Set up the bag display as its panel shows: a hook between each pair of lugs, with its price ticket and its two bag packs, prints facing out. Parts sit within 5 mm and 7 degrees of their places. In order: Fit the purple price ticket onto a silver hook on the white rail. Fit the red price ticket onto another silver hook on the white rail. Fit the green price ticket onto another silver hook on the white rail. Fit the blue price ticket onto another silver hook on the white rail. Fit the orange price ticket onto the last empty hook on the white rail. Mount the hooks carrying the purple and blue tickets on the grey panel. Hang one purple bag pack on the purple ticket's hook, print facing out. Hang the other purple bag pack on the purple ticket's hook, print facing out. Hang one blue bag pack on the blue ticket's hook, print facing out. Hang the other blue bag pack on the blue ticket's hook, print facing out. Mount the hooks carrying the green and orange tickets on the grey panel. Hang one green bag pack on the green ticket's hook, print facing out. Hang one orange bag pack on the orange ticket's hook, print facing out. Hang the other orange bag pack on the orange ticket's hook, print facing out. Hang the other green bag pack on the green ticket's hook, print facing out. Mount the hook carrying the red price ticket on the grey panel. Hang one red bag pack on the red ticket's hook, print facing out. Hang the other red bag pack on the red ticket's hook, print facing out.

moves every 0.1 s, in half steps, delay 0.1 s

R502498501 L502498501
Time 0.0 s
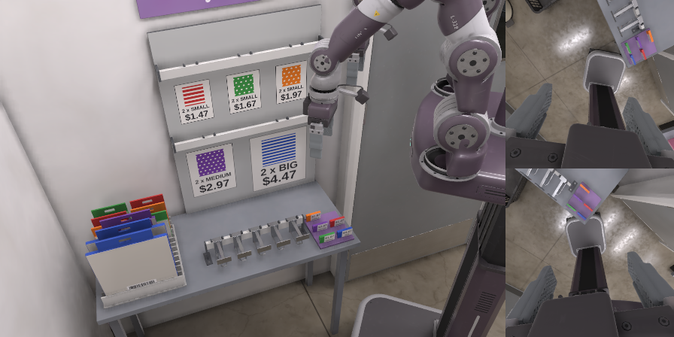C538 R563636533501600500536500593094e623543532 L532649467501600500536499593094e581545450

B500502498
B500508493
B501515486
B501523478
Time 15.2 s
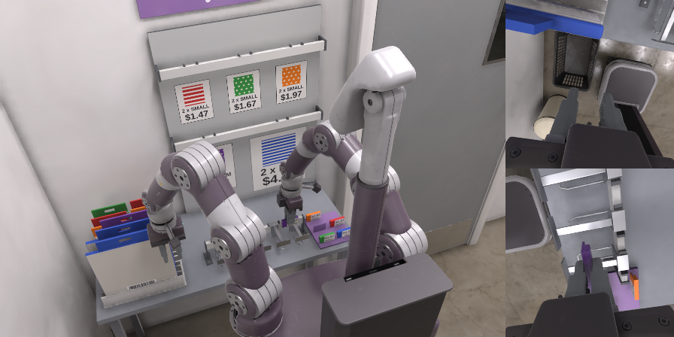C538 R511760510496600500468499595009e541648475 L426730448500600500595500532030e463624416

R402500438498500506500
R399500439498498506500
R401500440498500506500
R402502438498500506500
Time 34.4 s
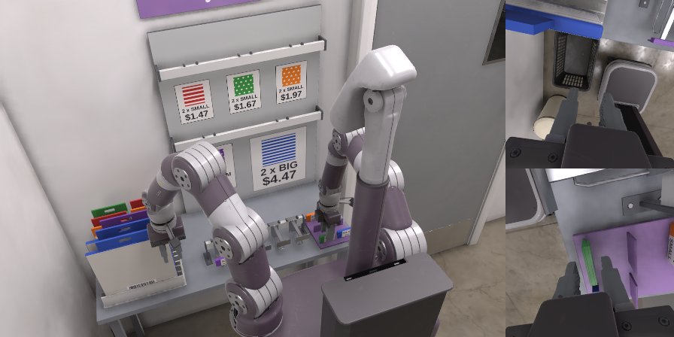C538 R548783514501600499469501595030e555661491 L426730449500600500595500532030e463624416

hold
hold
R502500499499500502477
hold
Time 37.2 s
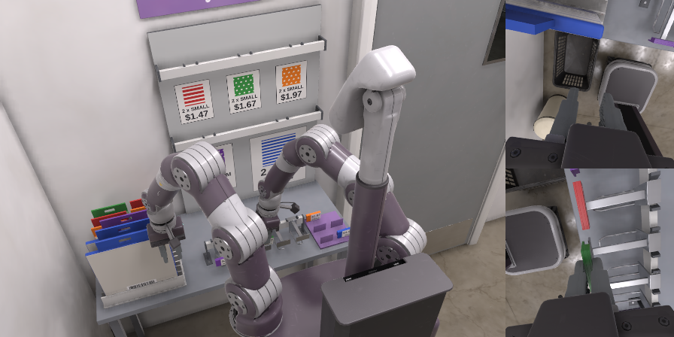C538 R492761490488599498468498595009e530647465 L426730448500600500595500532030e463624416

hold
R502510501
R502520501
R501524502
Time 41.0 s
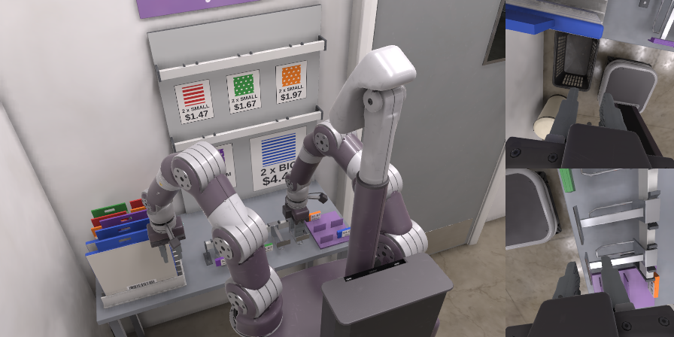C538 R521763503499600501468499595030e542645474 L426730448500600500595500532030e463624416

R605512541
R605518541
R605524541499502498500
R599528539
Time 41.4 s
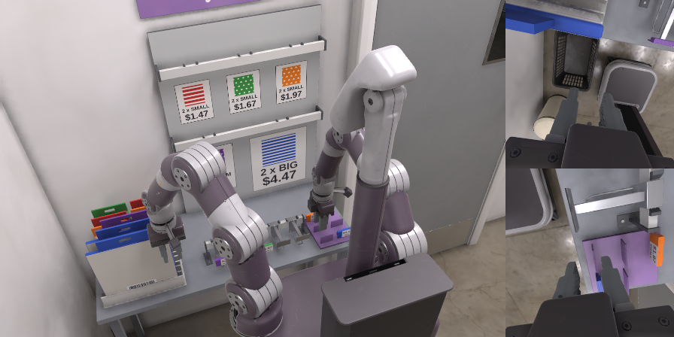C538 R546766512499600500468500595030e559648483 L426730448500600500595500532030e463624416

R590530535
R571526527
R549518518
R526510510
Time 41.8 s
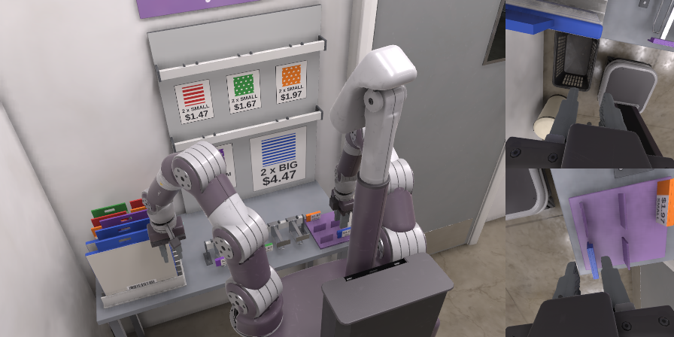C538 R563772518499600499468501595030e568653489 L426730449500600500595500532030e463624416

R512502503501500498500
hold
R500498500
hold
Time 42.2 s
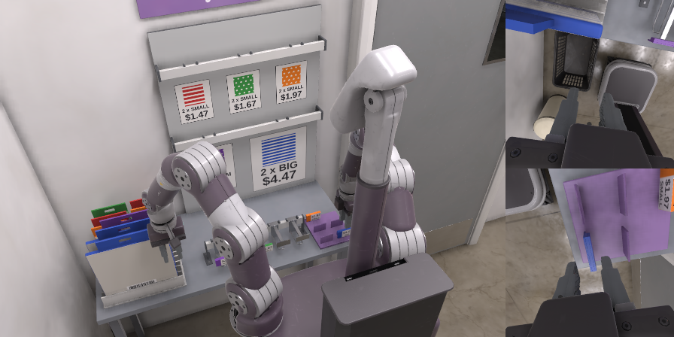C538 R565773519500600499469501595030e569653489 L426730448500600500595500532030e463624416

R500504500
R501516498
R499530498
R498540499
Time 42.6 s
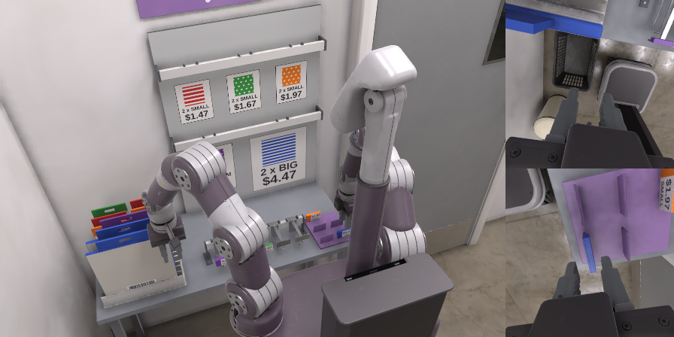C538 R565776519500600499469501595030e568656491 L426730448500600500595500532030e463624416

R500542500
R501534498
R501522498
hold
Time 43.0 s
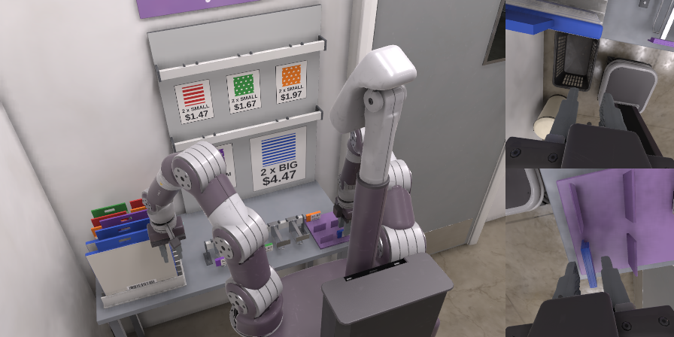C538 R564784519500600499469501595030e568662494 L426730449500600500595500532030e463624416

hold
R501498498500500500477
hold
hold
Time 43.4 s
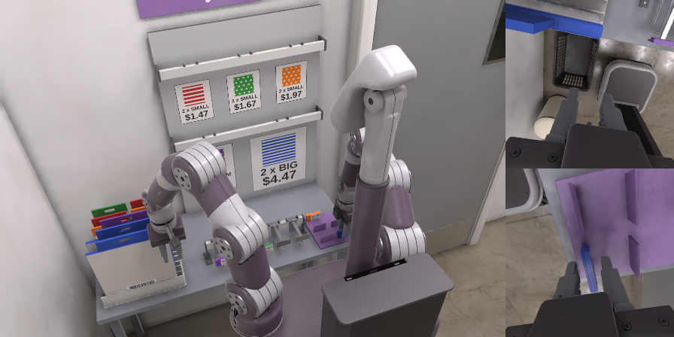C538 R564785520500600499469501595017e568662494 L426730448500600500595500532030e463624416

hold
R501496498
R501484498
R501470498
R500446500
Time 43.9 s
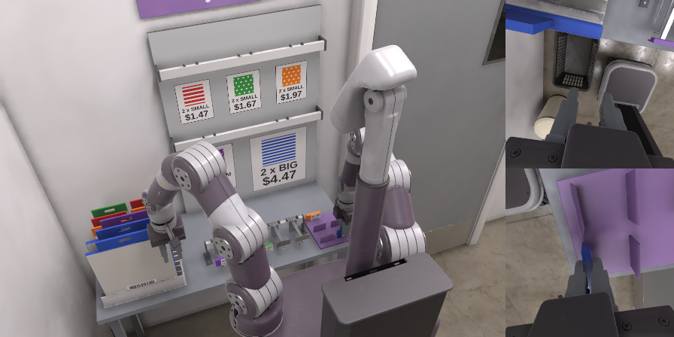C538 R564783519500600499469501595009e568661493 L426730449500600500595500532030e463624416

R499426498
R490414493
R477416487499498502500
R454434478499498504500
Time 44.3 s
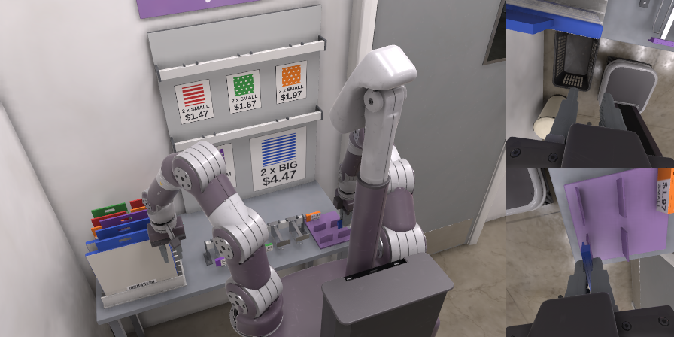C538 R563767519500600500468500595009e567647485 L426730448500600500595500532030e463624416

R432456470499500504500
R416480461498500506500
R405494455498500508500
R399502454498500508500
